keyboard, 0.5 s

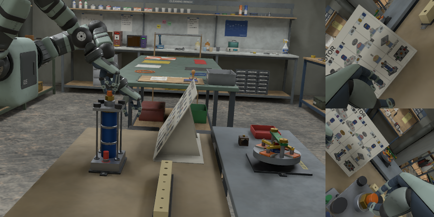R -173 229 1318, -1 100 0, 100 1 -5, 7, tips 13 25 104, 13 52 105, 6 37 59, -8 34 53. L -109 359 1535, 0 100 0, -100 0 7, 21, tips 13 -16 104, 13 -63 106, 5 -36 62, -9 -34 55. Base. Camera 502, 1 21 98, 100 -4 0

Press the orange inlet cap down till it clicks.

R> r3 w1 x7 thumb -1 -5 2 index -1 6 3 middle 0 0 -2 ring 0 1 -2
